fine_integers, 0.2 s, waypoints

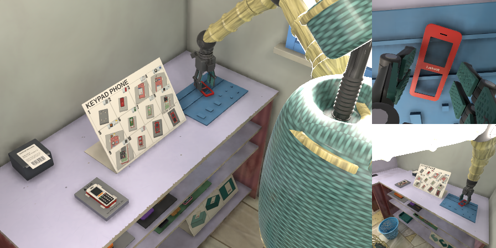R 798 -627 51, 1 0 -100, -42 -91 0, 60. Camera -107 826 1264, 43 -62 -65, -82 -58 1
79821,-62683,5095,30678,-6750,93,5976

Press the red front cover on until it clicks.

79773,-62797,4725,30675,-6757,149,5977
